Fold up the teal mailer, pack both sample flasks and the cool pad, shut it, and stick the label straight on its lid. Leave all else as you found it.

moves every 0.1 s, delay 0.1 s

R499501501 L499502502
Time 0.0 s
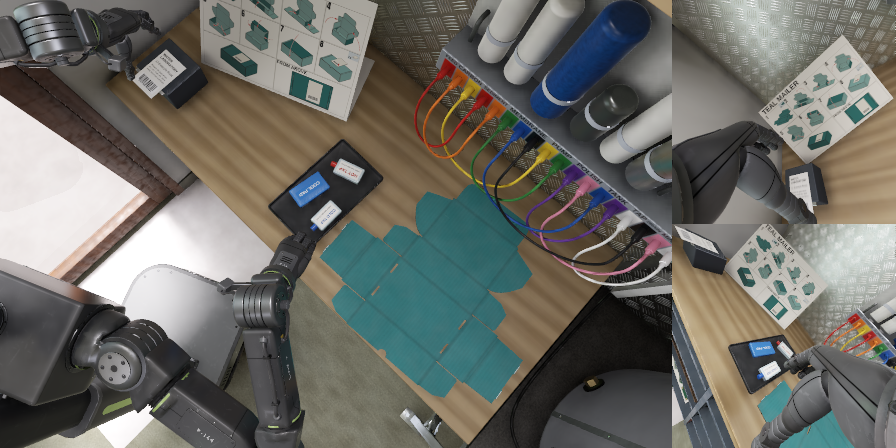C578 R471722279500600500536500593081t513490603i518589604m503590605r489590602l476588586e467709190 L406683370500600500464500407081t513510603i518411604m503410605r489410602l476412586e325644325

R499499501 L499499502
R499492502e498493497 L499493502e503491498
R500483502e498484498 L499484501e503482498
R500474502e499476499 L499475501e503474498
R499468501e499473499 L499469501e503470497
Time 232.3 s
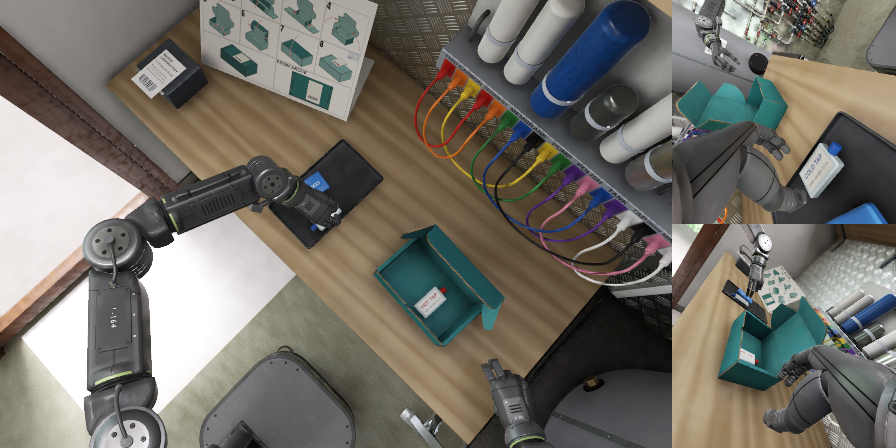C578 R570729221507596526479476595038t513514604i520565606m505565605r492533556l482533550e569689114 L488750312528591529429499570045t513490604i520432605m506432605r492466556l482467550e400692278

L499509500t500502500i500497500m500497500
L498518501
L498525501
L498526500
L499522500
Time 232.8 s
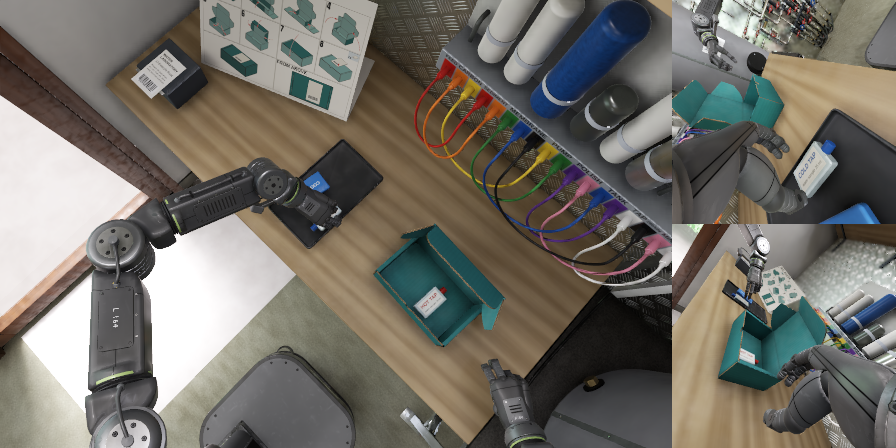C578 R570729221507596526479476595038t513514604i520565606m505565605r492533556l482533550e569689114 L487754312528591529429500570049t513491604i520429605m506429605r492466556l482467550e401693278

L499518499
L498512501
L497508501
L497505502
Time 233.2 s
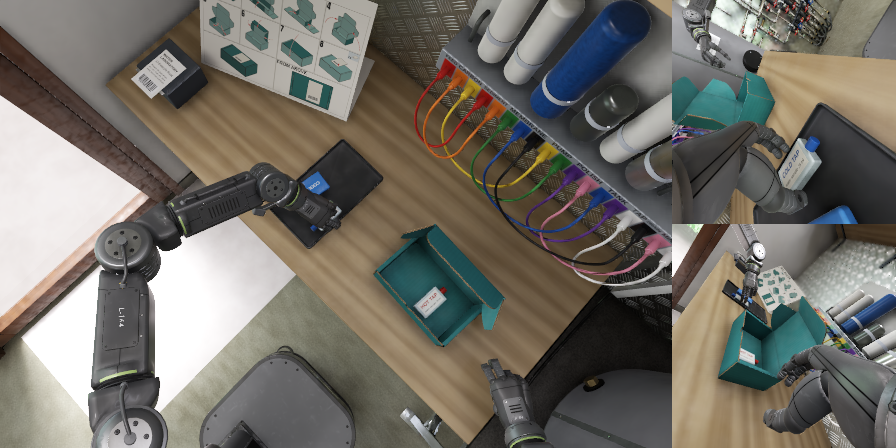C578 R570729221507596526479476595038t513514604i520565606m505565605r492533556l482533550e569689114 L487761313528591529429500570050t513491604i520429605m506429605r492466556l482467550e403696277

L496506502
hold
Li500503501
Li501504501
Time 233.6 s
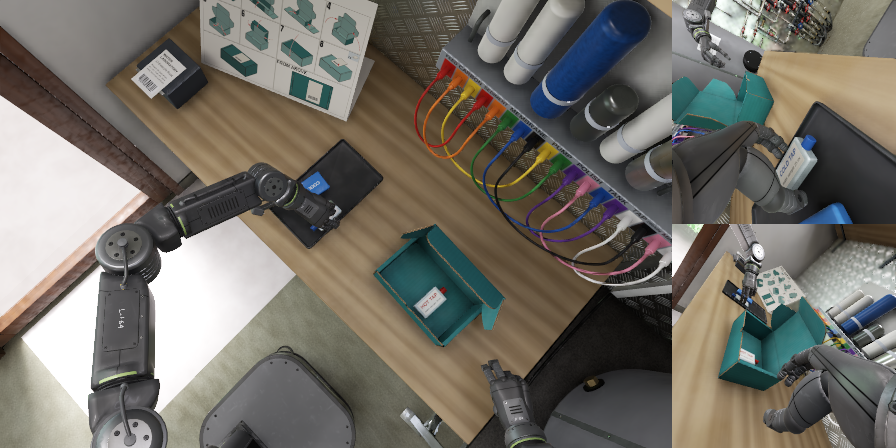C578 R570729221507596527479475595038t513514604i520565606m505565605r492533556l482533550e569689114 L487761313529591529429500570051t513491604i519427605m506429605r492466556l482467550e403697277

L499505501i501505501
hold
Li502506500
Lt500497500i501504500m500503500
Lt500495500i501505500m500505500
Lt500495500i501506500m500505500
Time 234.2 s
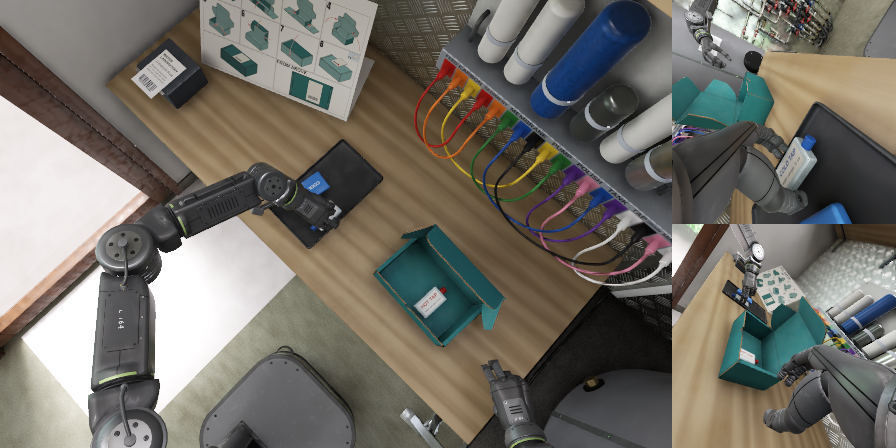C578 R570729221507596527479475595038t513514604i520565606m505565605r492533556l482533550e569689114 L487761313529591529429501570050t513491604i519427605m506430605r492466556l482467550e403697277

Lt500496500m500505500
Lt500496500m500505500
Lt500496500m500505500
Lm500505500
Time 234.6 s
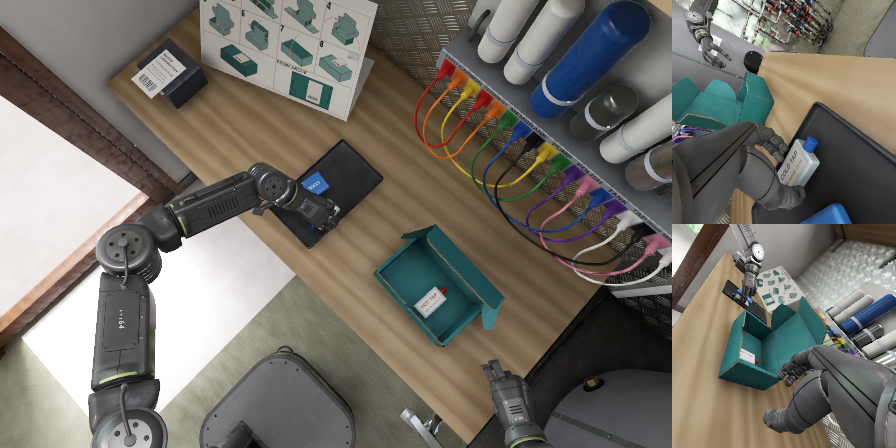C578 R570729221507596527479475595038t513514604i520565606m505565605r492533556l482533550e569689114 L487761313529591529429501570042t513486604i519427605m506436605r492466556l482467550e403697277

Lt500501500m500505500
Li501501501m500506500
Lm500506500
Lm500506499
Lt499500500i501500500m500507499
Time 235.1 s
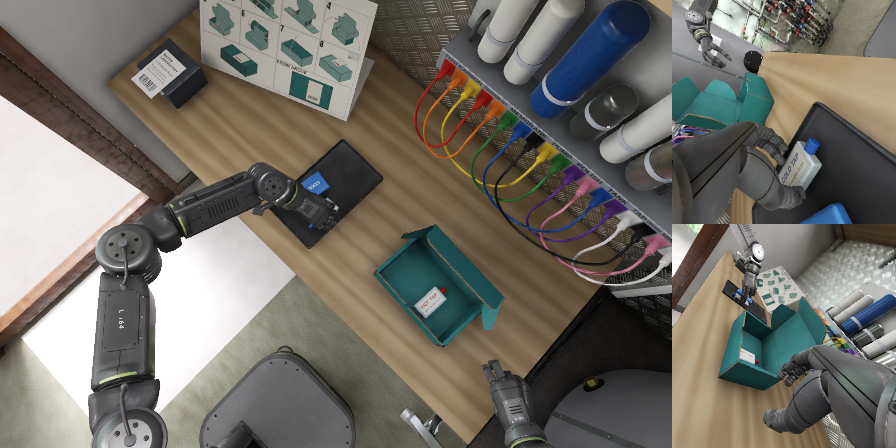C578 R570729221507596527479475595038t513514604i520565606m505565605r492533556l482533550e569689114 L487761313529591529429501570041t513487605i519427605m506440606r492466556l482467550e403697277

Lm500507499
Lt500497500m500501499
Lt501490499i500503500m500502499r500500499l500500499
Lt501486498i500505500m500504498r500500497l500500498
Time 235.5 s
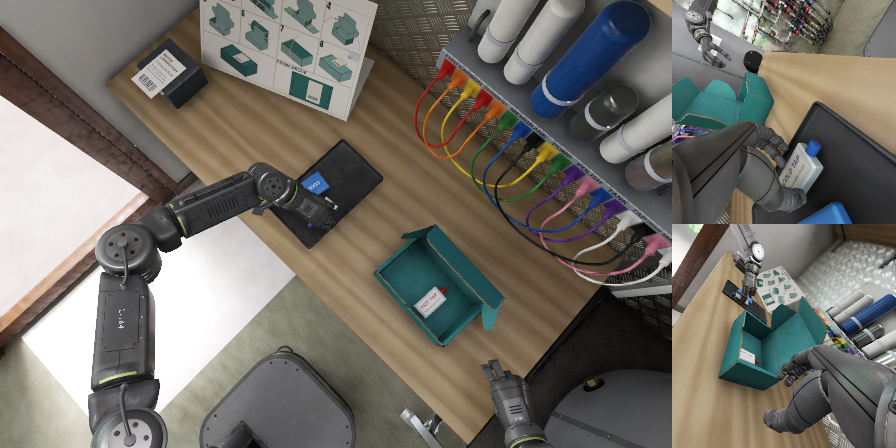C578 R570729221507596527479475595038t513514604i520565606m505565605r492533556l482533550e569689114 L486761313529591529429501570042t513489605i519426605m505443606r492466556l482467550e403697277

Lt501486498i500507500m500506498
Lm500507498l501500498
Lr500500498l501499498
Lr500500498
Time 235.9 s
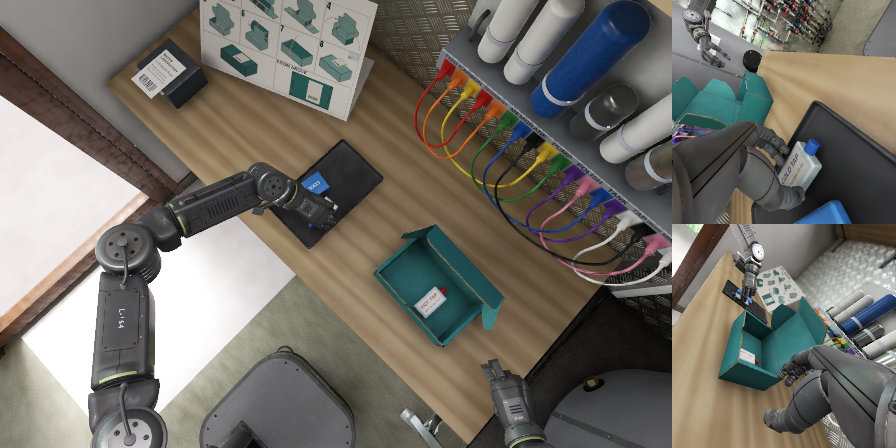C578 R570729221507596526479475595038t513514604i520565606m505565605r492533556l482533550e569689114 L486761313529591529429500570037t513487604i519432605m505442605r492466553l482467548e403697277

hold
Lr500500498l500500498
hold
L499503500
L499498500r500499498l500499498
L499490500
L500470499
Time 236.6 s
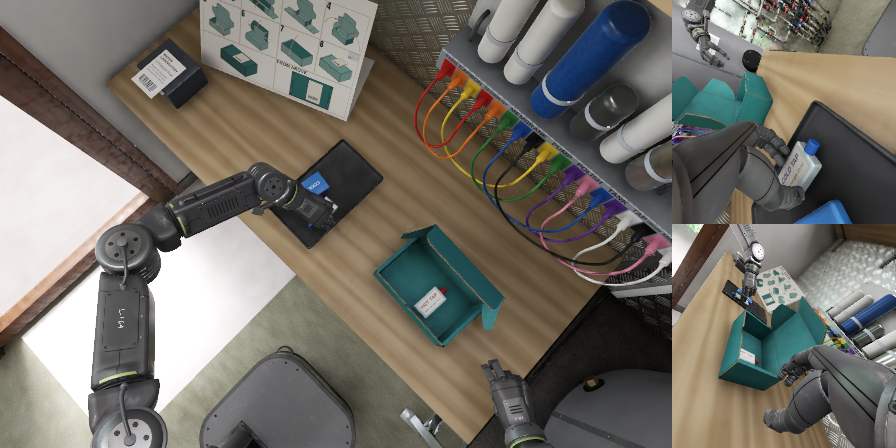C578 R570729221507596526479475595038t513514604i520565606m505565605r492533556l482533550e569689114 L486761313529591530429500570037t513486604i519433605m505441605r492466549l482466544e403697277

L502449497t501487498i500502500m499511497r500499499e491477503
L509438488t500493499i500503500m500507499e492473504
L520441477500501500500t500495499i500504500m500505500r500499499e498476504
L532456463499502500500t499505502i501501500m500498502r500502508l500502507e508485505
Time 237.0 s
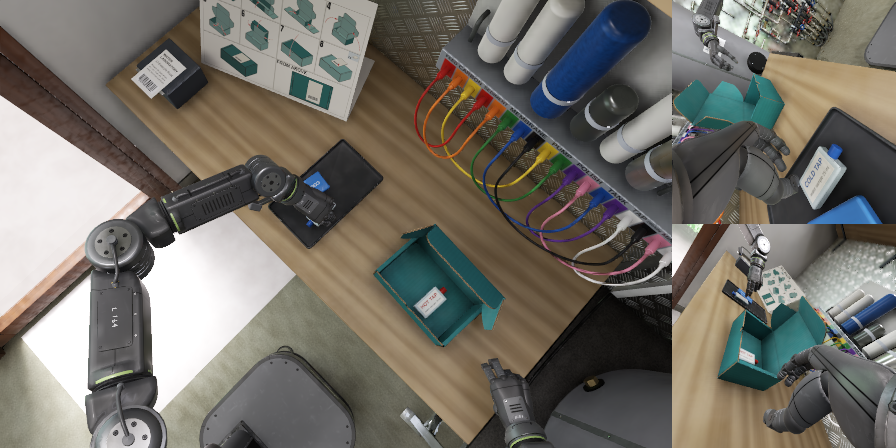C578 R570729221507596526479476595038t513514604i520565606m505565605r492533556l482533550e569689114 L487750313528591530429499570018t514473603i519434605m505451603r492465548l482465543e400692278

L531474466t499502502i501504500m500502502e511492504
L521488476
Lt500497500i500504500m500505500
Lt500496500i500504500m500506499
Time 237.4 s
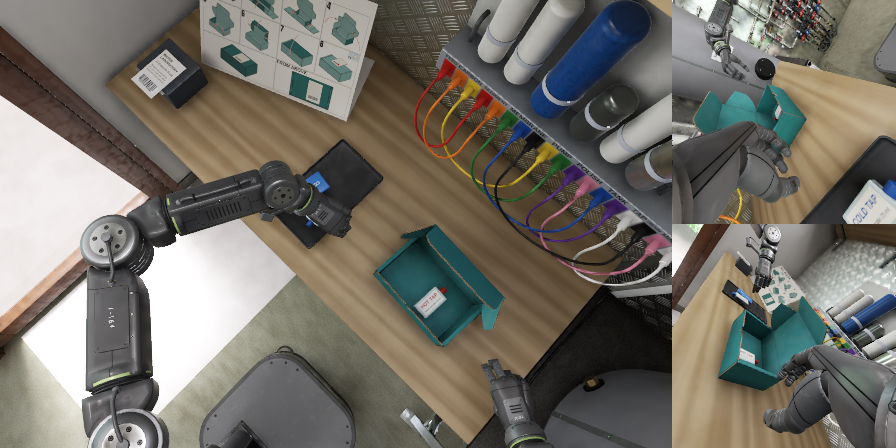C578 R570729221507596526479476595038t513514604i520565606m505565605r492533556l482533550e569689114 L496739304528592529430500571017t513475604i520439605m505453606r492467555l482467549e402688279

L500499498t500496500i500504500m500504500
Lt500496500i500504500
Lt500496500i500504500
Lt500496500i500504500
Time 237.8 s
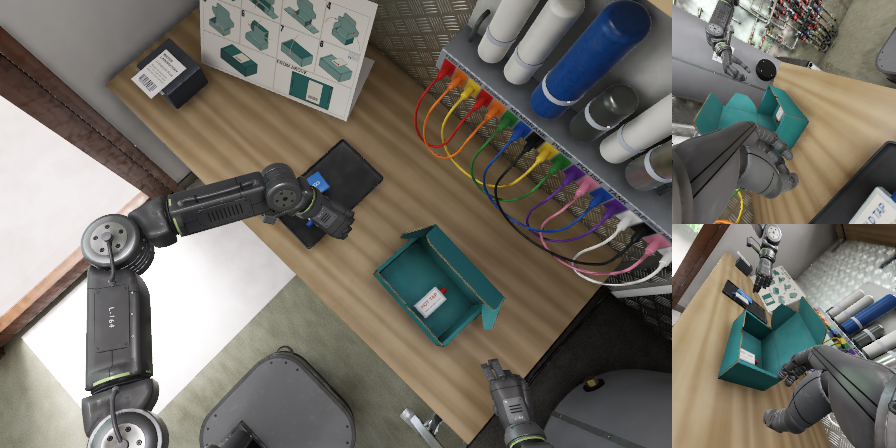C578 R570729221507596526479476595038t513514604i520565606m505565605r492533556l482533550e568689114 L496739303529591528430500571008t513471604i520443605m505458605r492467556l482467550e402688279

L499499499t500496500i500504500
Lt500496500i500504500
L495501502500499500500t500508500i500499500m500488500
L490504507500498500500t500514500i500493500m500483500
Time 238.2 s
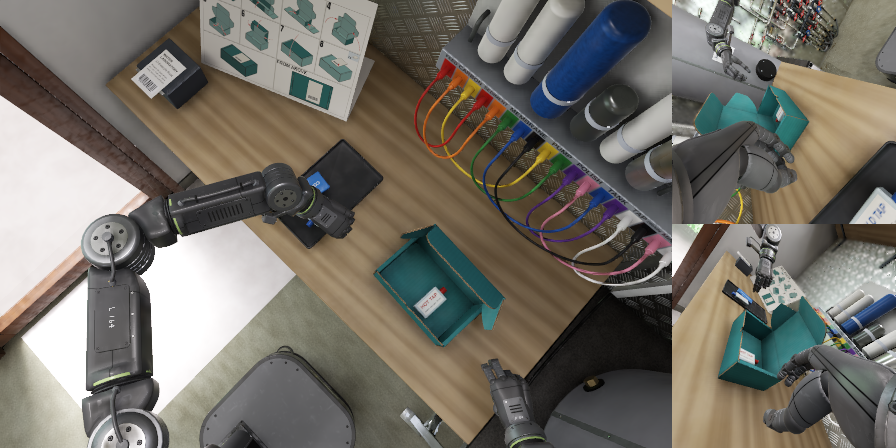C578 R570729221507596526479476595038t513514604i520565606m505565605r492533556l482533550e568689114 L496738303529592528430500571001t513466605i520448605m505458606r492467556l482467550e402688279

L484508512500496500500t500519500i500487500m500480500
L481510515500495500500t500519500i500484500m500481500
L480511516500495500500i500488500
L481513515500496500500
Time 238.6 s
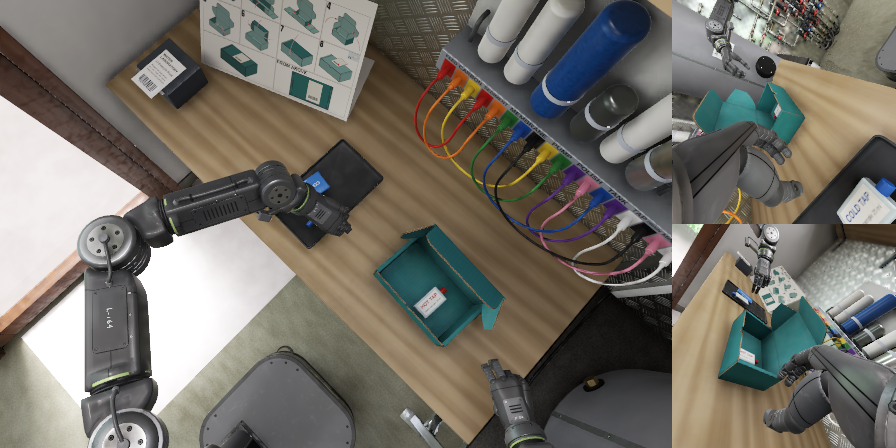C578 R570729221507596526479476595038t513514604i520565606m505565605r492533556l482533550e568689114 L493740306528592529428500569036t513485605i520436605m505436606r492467556l482467550e400688279

L482515513501496500500
L485518511501497500500
L487520509501497500500
L488521509500497500500
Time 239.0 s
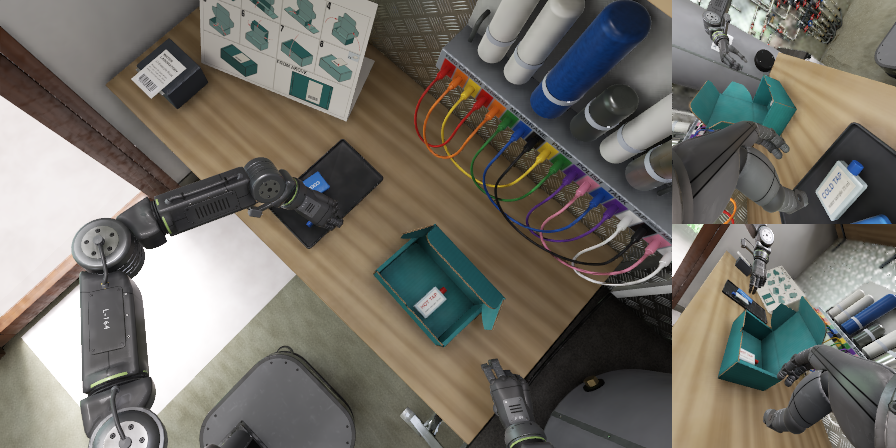C578 R570729221507596526479476595038t513514604i520565606m505565605r492533556l482533550e568689114 L487745310527591531425500566050t513492605i520430605m505429606r492467556l482467550e397689278

L490518507
L493512504500498500500
hold
hold
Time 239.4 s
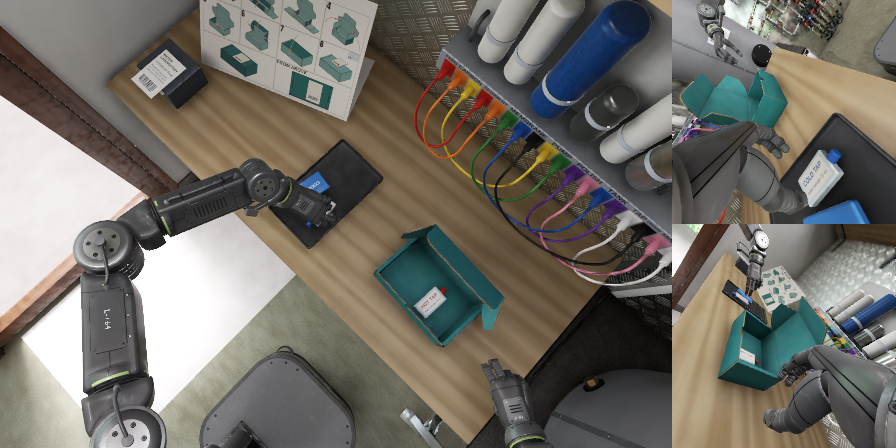C578 R570729221507596526479476595038t513514604i520565606m505565605r492533556l482533550e568689114 L484751313526591531423500564050t513492605i520430605m505429606r492467556l482467550e397691277

hold
hold
hold
L500508499
L500517499
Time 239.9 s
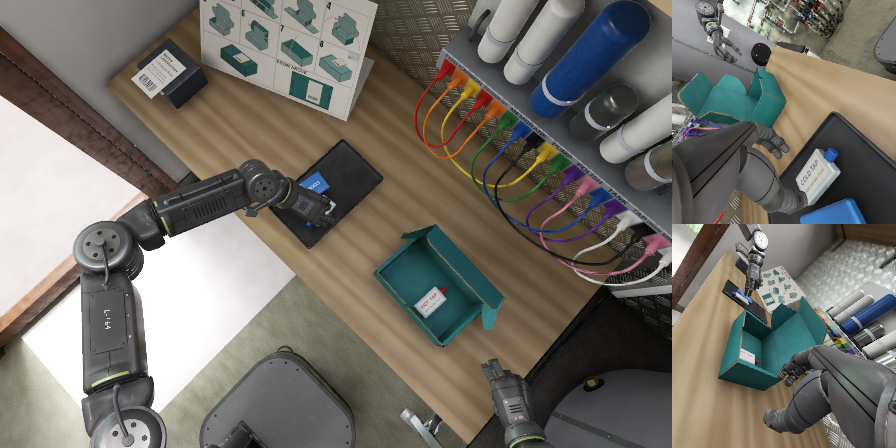C578 R570729221507596526479476595038t513514604i520565606m505565605r492533556l482533550e568689114 L484751313526591531423500563050t513492605i520430605m505429606r492467556l482467550e397691277

L500524499
L499524499
L499522499
L499517499e506506500
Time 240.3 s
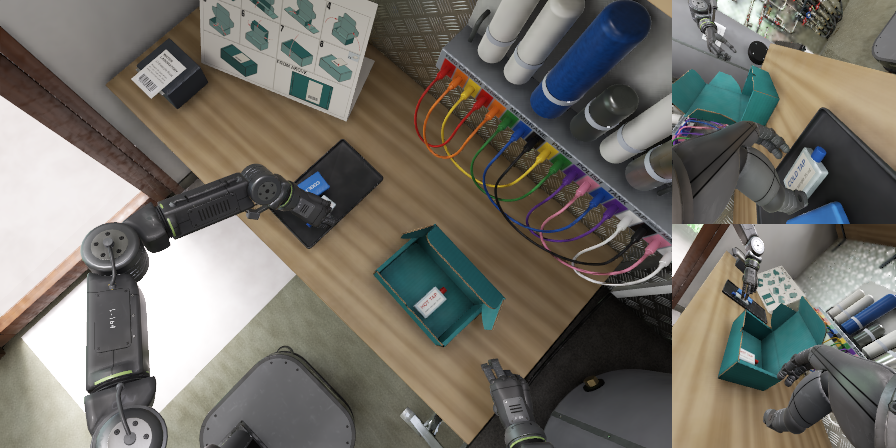C578 R570729221507596526479476595038t513514604i520565606m505565605r492533556l482533550e568689114 L484758313526591531423500563050t513492605i520430605m505429606r492467556l482467550e398694277

L499513499e506503501
L499508499
L500504500
hold
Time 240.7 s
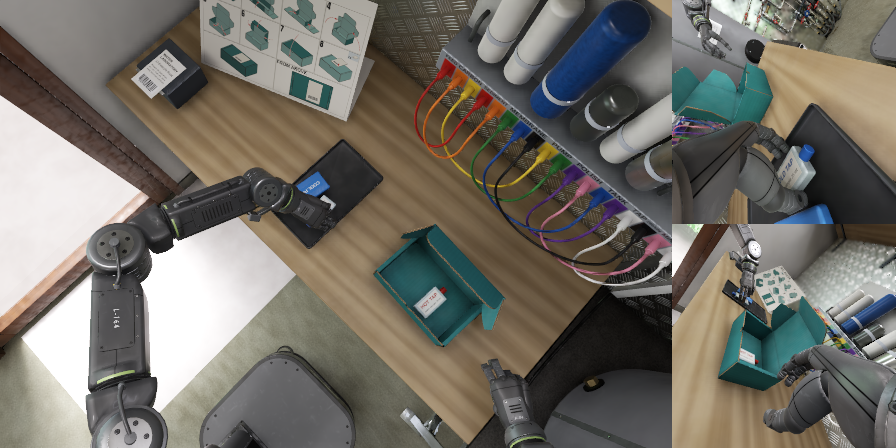C578 R570729221507596526479476595038t513514604i520565606m505565605r492533556l482533550e568689114 L484762313526591531423500563050t513492605i520430605m505429606r492467556l482467550e399696277

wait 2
Lt500497500i500503500m500503500
Lt500495500i500506500m500505500
Lt500495500m500505500
Lt500495500i500505500m500505500
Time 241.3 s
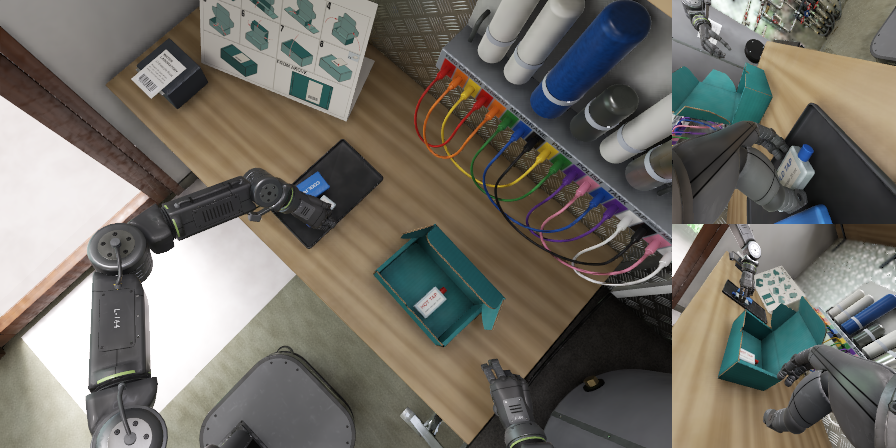C578 R570729221507596526479476595038t513514604i520565606m505565605r492533556l482533550e568689114 L484763313526591531423500563046t513490605i520431605m505432606r492467556l482467550e400696277

Lt500496500i500505500m500506500
Lt500496500i500505500m500506500
Lt500501499m500500499
Lt500496499i500501500m500502499
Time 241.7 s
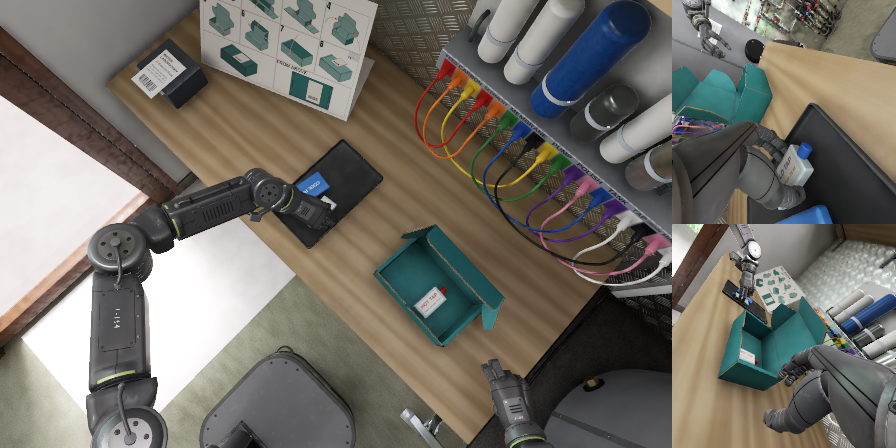C578 R570729221507596526479476595038t513514604i520565606m505565605r492533556l482533550e568689114 L484763313526591531423500563038t513487605i520436605m505437606r492467556l482467550e400696277

Lt500490499i500502500m500505499r500499498l500500499
Lt501484497i500505499m500508498r500500497l501500498
Lt501484497i500507499
Lm500509497r500500498l501499498
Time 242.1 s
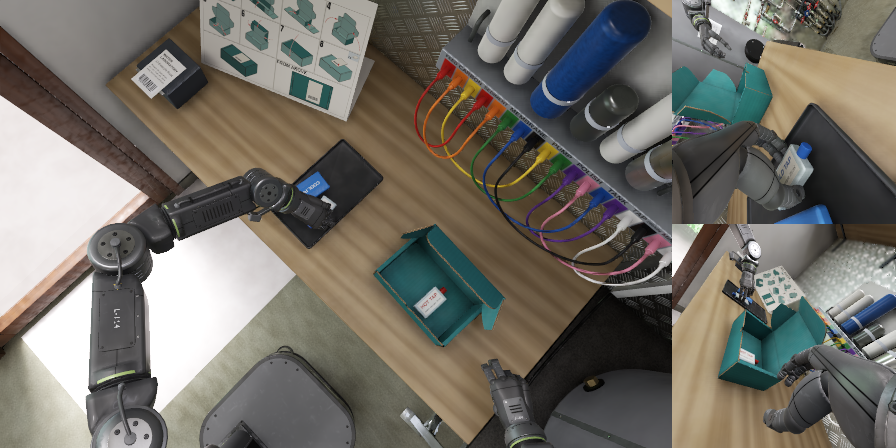C578 R570729221507596526479476595038t513514604i520565606m505565605r492533556l482533550e568689114 L484763313526591531423500563036t513485604i520436605m506437606r492466553l482467548e400696277

Li499508499r500500498l501500498
Lr500500498l500500498
Lr500500498l500500498
hold
Lt500485497m499509498r500500498l500500498
L499499499
L499494499
L499486499t500487498i500506499m500508498r500499499l500499499
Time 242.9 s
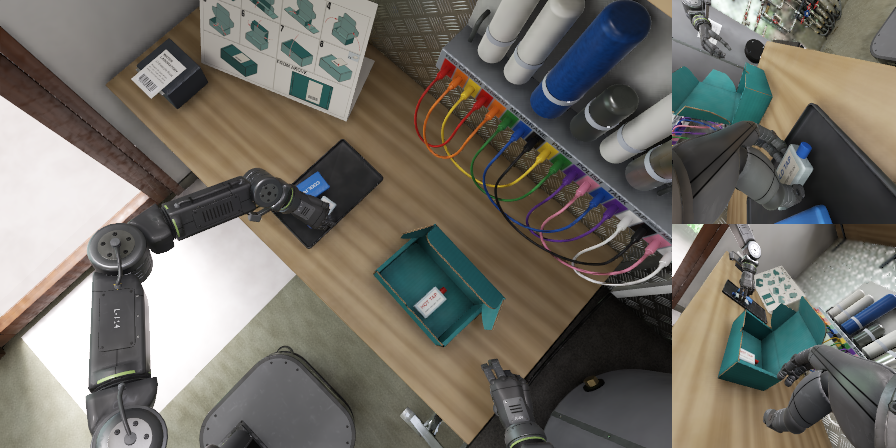C578 R570729221507596526479476595038t513514604i520565606m505565605r492533556l482533550e568689114 L484763313526591531423500563035t513485604i519437605m505437606r492466549l482467544e400696277

L500466499t500489498i500505499m500507498
L502447497r499499499
L511438489500501500500l500499499
L521441478500503500500t500488498r500499499
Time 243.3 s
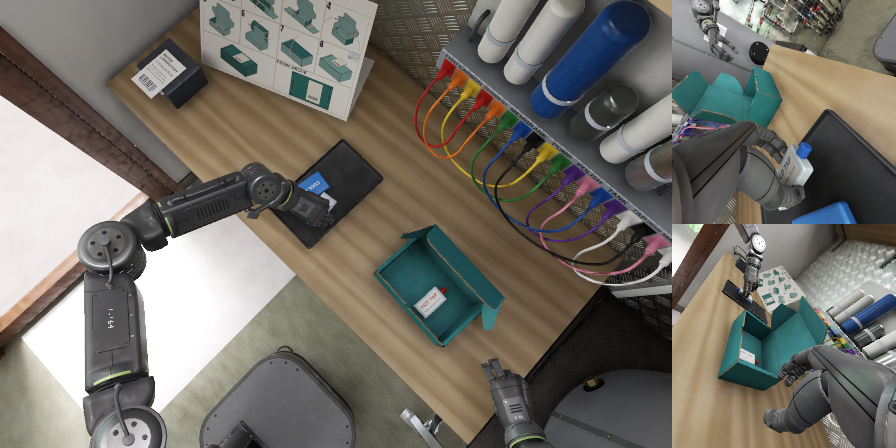C578 R570729221507596526479476595038t513514604i520565606m505565605r492533556l482533550e568689114 L485750312526591532423500563036t513486604i520437605m505438605r491465548l482466543e397691277

L534456465500505500500t500486498i500506499r500499499
L544471456500505500500t500485497i500507499m500508498r500499499e520492507
L551482450500506500500t500484497m500509498e529497508
L554488447500506500500e537497509
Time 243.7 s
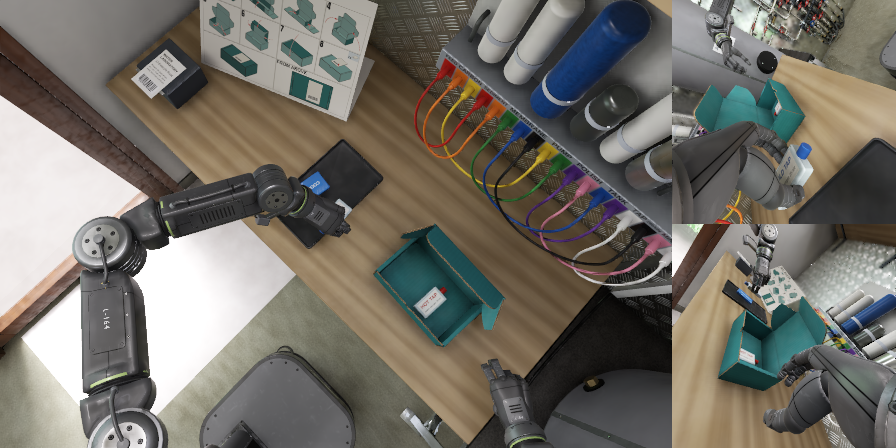C578 R570729221507596526479476595038t513514604i520565606m505565605r492533556l482533550e568689114 L495739303527591531425500566035t513485604i520437605m506438606r492464547l482465542e399688278

L555490446500507499500t501484497
L556491446500506499500t501489498i499504499m499507498r500499500
L558492448500506499500
L560493452500505500500
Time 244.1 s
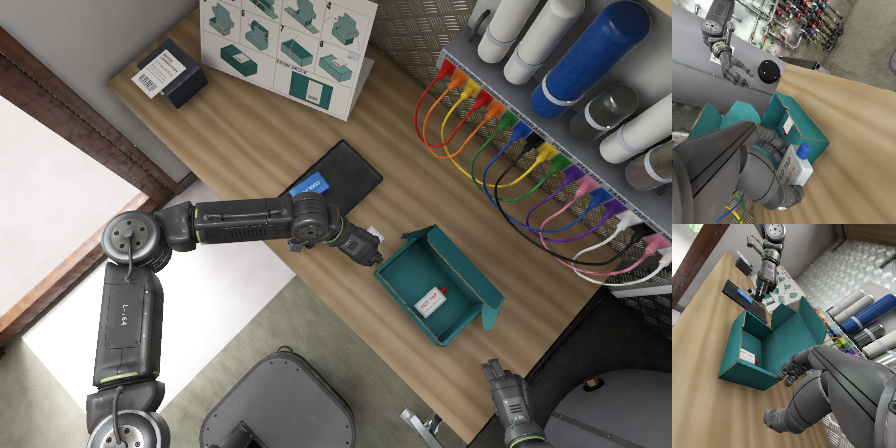C578 R570729221507596526479476595038t513514604i520565606m505565605r492533556l482533550e569689114 L512737287529591529430500571036t513485604i520437605m505438606r492464547l482465542e410687281

L562495456500505500500t501488498i500505499e562502498
L562500461500504500500t501486498i500506500e564503494
L555518473500503499500t501484497i500507499m500508497e558510490
L544539486500502499500e548520487
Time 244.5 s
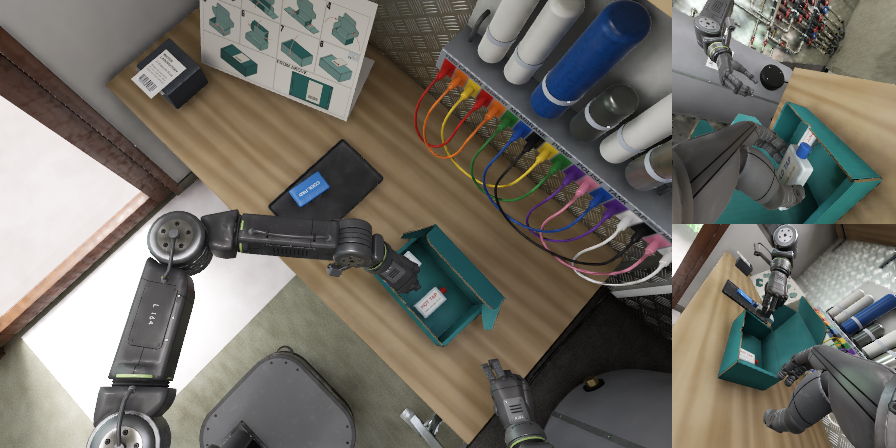C578 R570729221507596526479476595038t513514604i520565606m505565605r492533556l482533550e568689114 L531736273530592527433499575036t513485604i520437605m505438606r492464547l482465542e428688281

L529558497t500484497
L517566503m500508498
L508558504
L502543502
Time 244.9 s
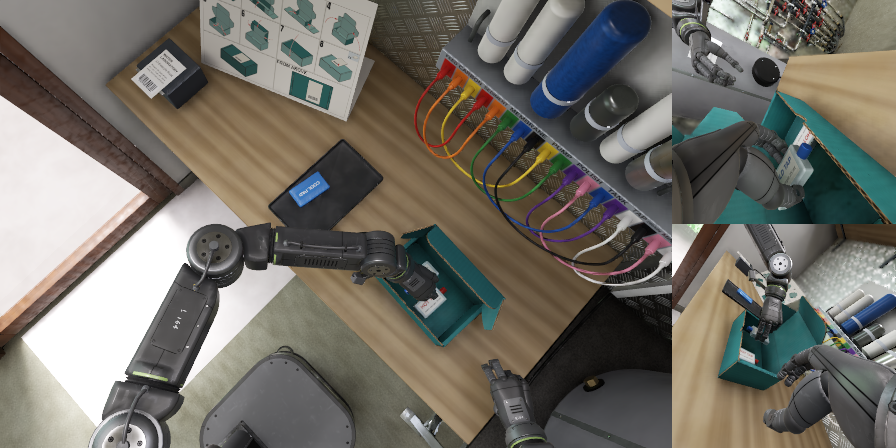C578 R570729221507596526479476595038t513514604i520565606m505565605r492533556l482533550e569689113 L541752272530592526435500576035t513485604i520437605m505438605r492464547l482465542e441695276

L499527501
L498516500
Lt501489498i499504499m500506498
L498504500
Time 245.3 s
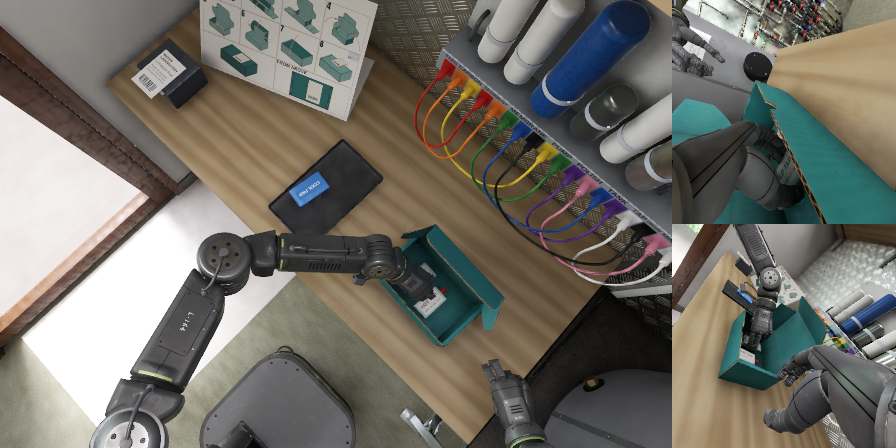C578 R570729221507596526479475595038t513514604i520565606m505565605r492533556l482533550e568689113 L542761272531591527434500576035t513485604i520437605m506438605r492464547l482465542e443701274

hold
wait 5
L498499500
hold
hold
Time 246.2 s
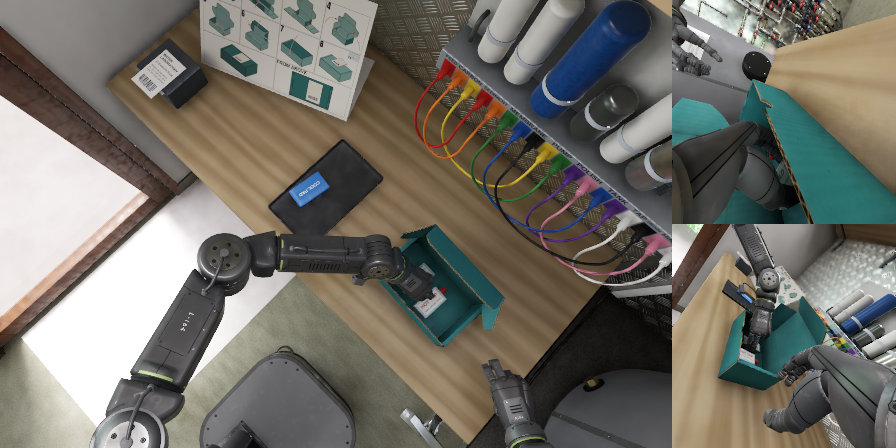C578 R570729221507596526479475595038t513514604i520565606m505565605r492533556l482533550e569689113 L541762272531591527434500576036t513485604i520437605m506437605r492464547l482465542e443702274

hold
Lt500491499i500504500m499505499
Lt500497500i500501500m500502500
Lt500501500i500499500m500499500
Lt500501500
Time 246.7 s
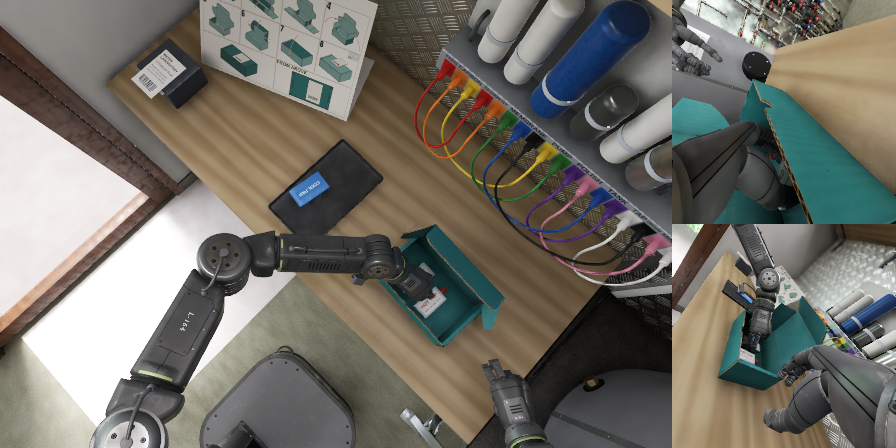C578 R570729221507596526479475595038t513514604i520565606m505565605r492533556l482533550e569689113 L541762272531591527434500576037t513486605i520437605m505437606r492464547l482465542e443702274

Lt500502500i500498500m500498500
Lt500502500i500497500m500498500
Lt500503500i500497500m500497500
Lt500502500m500496500r500500502l500501503
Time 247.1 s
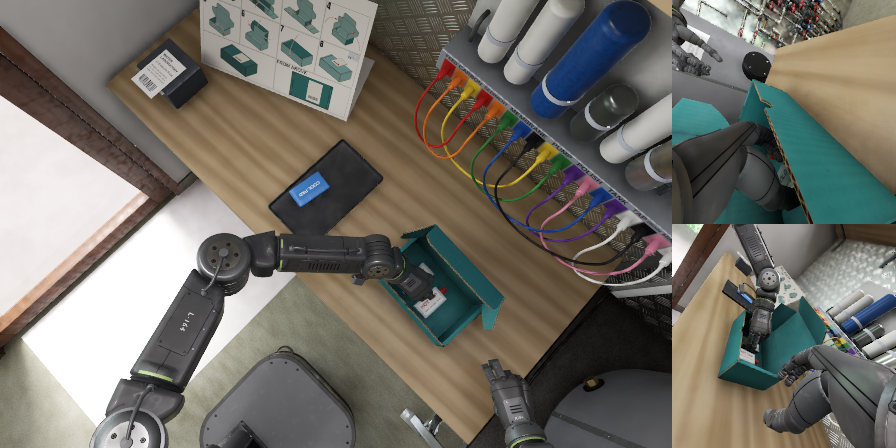C578 R570729221507596526479475595038t513514604i520565606m505565605r492533556l482533550e569689113 L541762272531591527434500576042t513489605i520434605m506435605r492464547l482465542e443702274

Lr500502505l500501502
Li500499500r500503504l500501505
Lr500502504l500501503
Lr500499503
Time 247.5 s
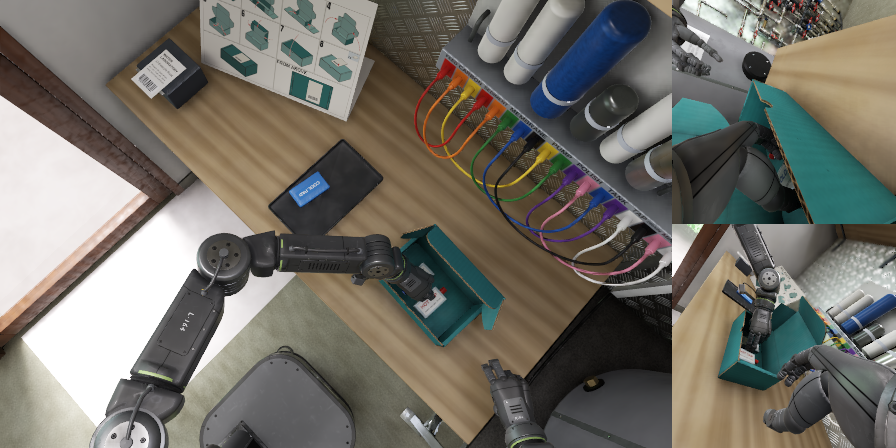C578 R570729221507596526479475595038t513514604i520565606m505565605r492533556l482533550e568689113 L541762272531591527434500576046t513490605i520432605m506431605r492466551l482467546e443702274

L498496499r500499503l500500501
L497477498r500500502l501500501
L494456496l501500501e492474511
L488439494r500501501l500500501
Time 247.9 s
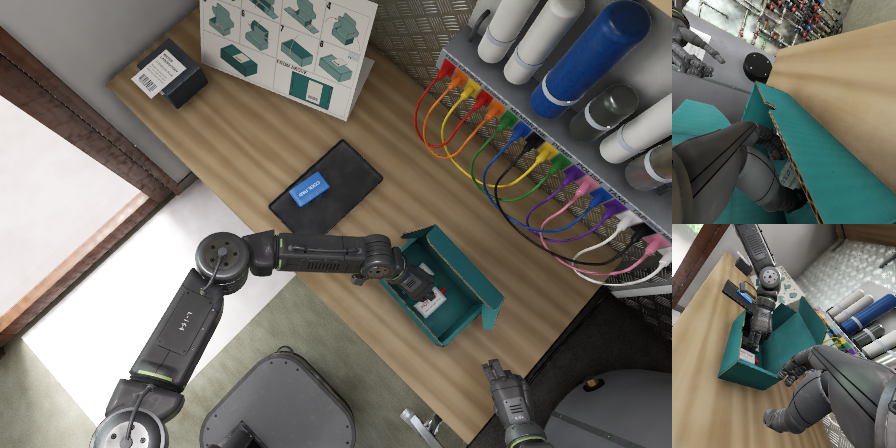C578 R570729221507596526479475595038t513514604i520565606m505565605r492533556l482533550e568689113 L541757272531591527434500576046t513490605i520432605m506431605r492466555l482467548e442699275

L480435493500501500500l500500502
L466445502
L453460514500502500500
L443476527499502500500
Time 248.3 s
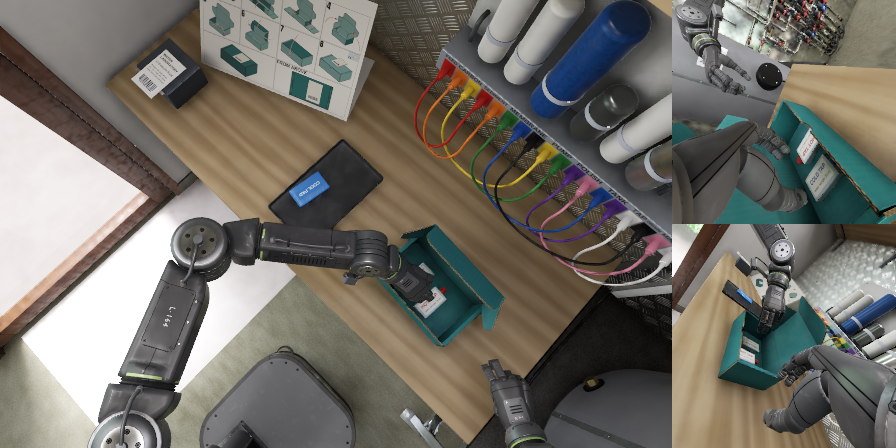C578 R570729221507596527479475595038t513514604i520565606m505565605r492533556l482533550e568689113 L535741271531591527435500576046t513490605i520432605m506431605r492466556l482467550e436691279

L439487537499503500500
L440495543e451495502
L442501548500503501500
L446504552
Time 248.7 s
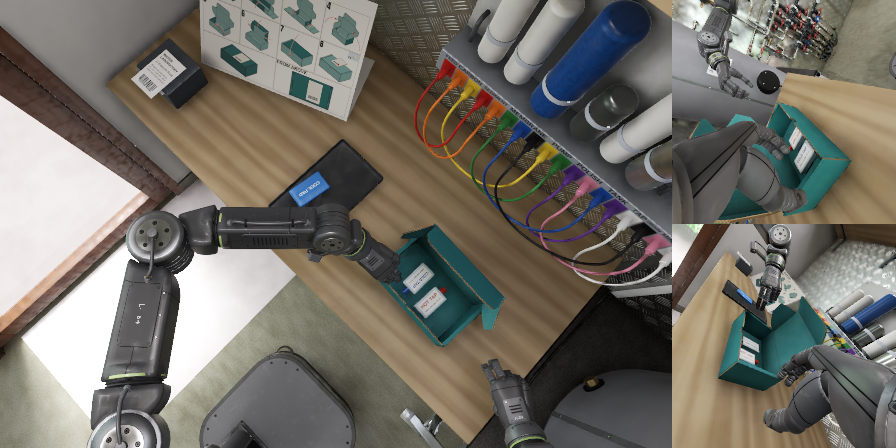C578 R570729221507596526479475595038t513514604i520565606m505565605r492533556l482533550e568689113 L517737282532591526437500578046t513490605i520432605m506431605r492466556l482467550e419689281

L448506555500502500500
L450507556500502500500
L450507557500502500500
L451508556
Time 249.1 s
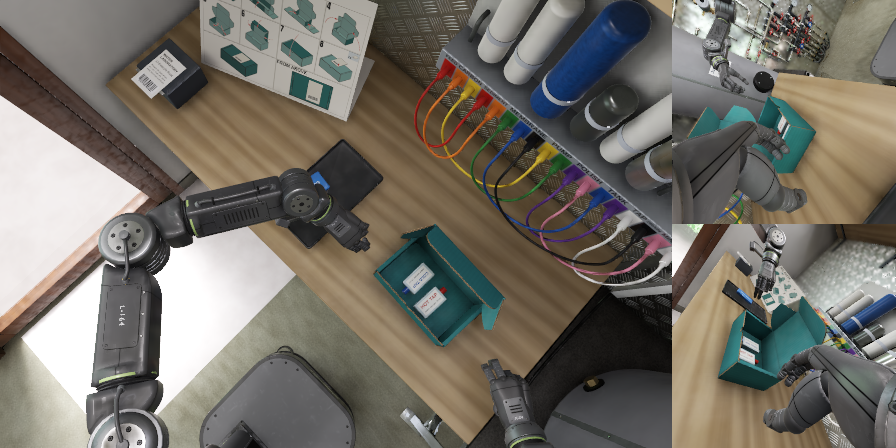C578 R570729221507596526479475595038t513514604i520565606m505565605r492533556l482533550e568689114 L502738299532591525439500579046t513490605i520432605m506431605r492466556l482467550e408689280

L451507556500502500500e495501499
L451507556e501499501
L453509555500502500500
L460521547
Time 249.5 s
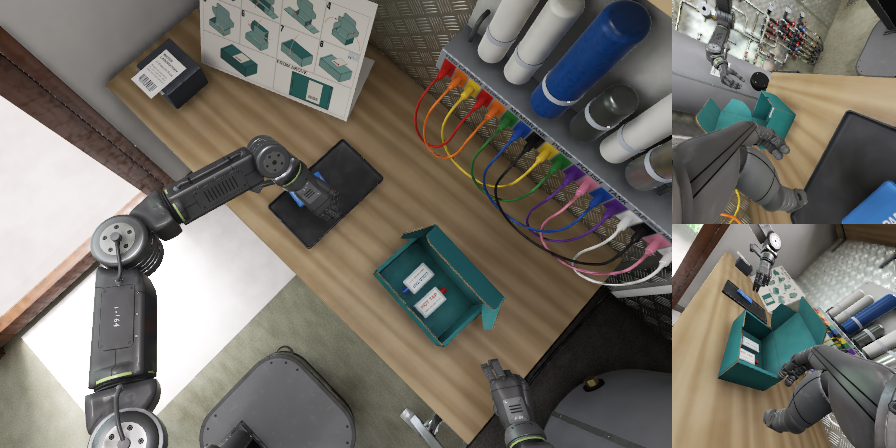C578 R570729221507596526479476595038t513514604i520565606m505565605r492533556l482533550e568689114 L487741317533591524440501580046t513490605i520432605m506431605r492466556l482467550e405690279

L468531536501501501500
L480529522
L489519511
hold
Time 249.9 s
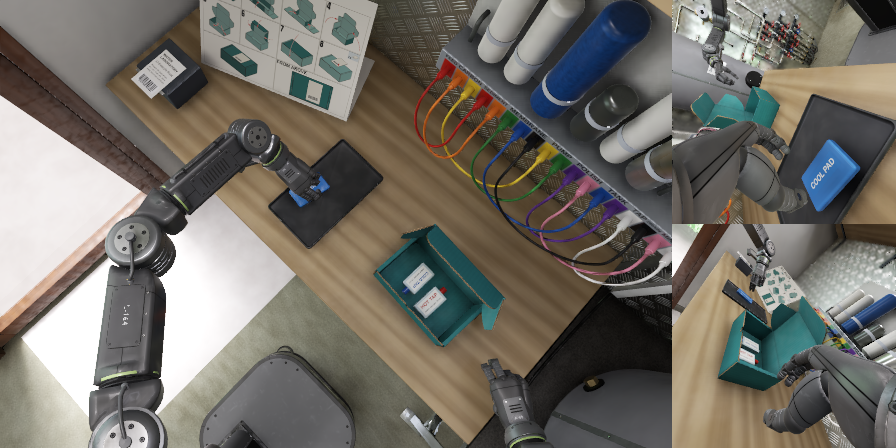C578 R570729221507596526479476595038t513514604i520565606m505565605r492533556l482533550e568689114 L478749328533591523442501581046t513490605i520432605m506431605r492466556l482467550e410693279

hold
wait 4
L500499498
L501499498
hold
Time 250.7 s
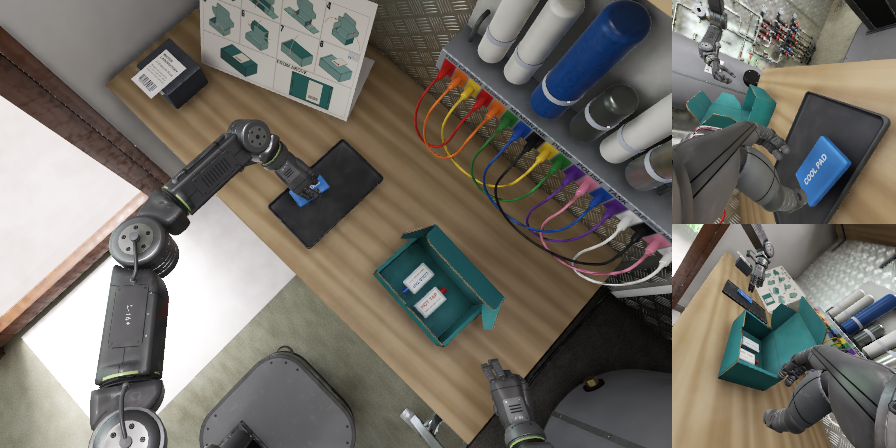C578 R570729221507596526479476595038t513514604i520565606m505565605r492533556l482533550e568689114 L477750329533591524441500581046t513490605i520432605m506431605r492466556l482467550e411693279

hold
hold
hold
L500504497t500505500i500494500m500495500
L501509496t500507500i500492500m500493500
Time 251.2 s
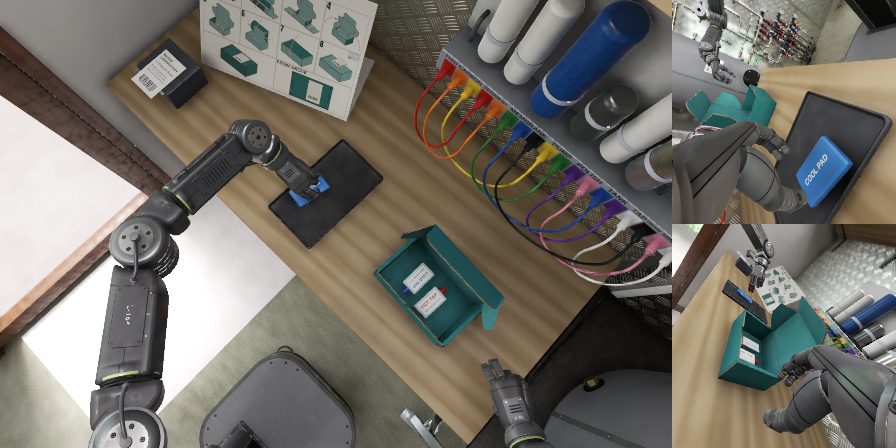C578 R570729221507596526479476595038t513514604i520565606m505565605r492533556l482533550e568689114 L477750329533591524441500581047t513490605i520432605m506431605r492466556l482467550e411694279

L501513496
L501515498
L500517499
L499519499
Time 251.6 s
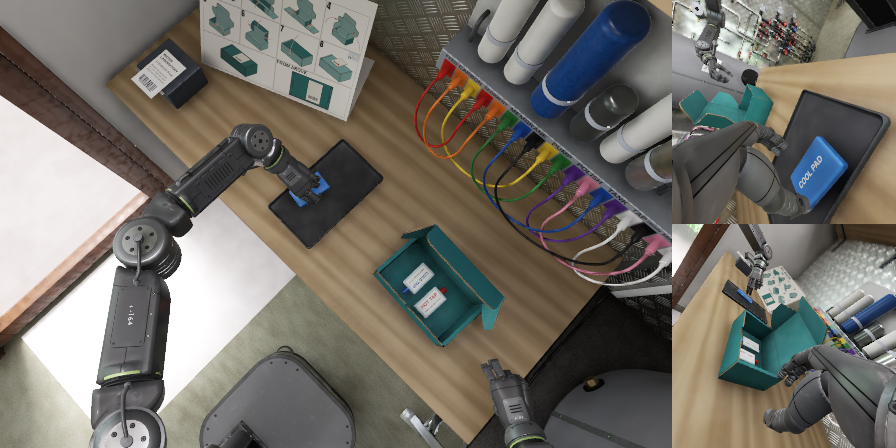C578 R570729221507596526479476595038t513514604i520565606m505565605r492533556l482533550e568689114 L478754328533591524441500581060t513497605i520424605m506424605r492466556l482467550e411695279

L499518499
L500515498
L501510496
L503506494
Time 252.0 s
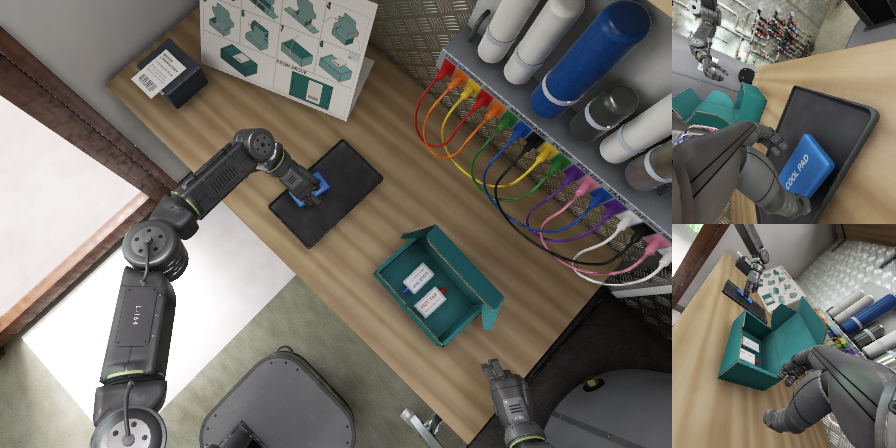C578 R570729221507596526479476595038t513514604i520565606m505565605r492533556l482533550e568689114 L478760328533591524441500581060t513497605i520424605m506424605r492466556l482467550e414698279

L504503493
L504502493
L502503495
L501505496
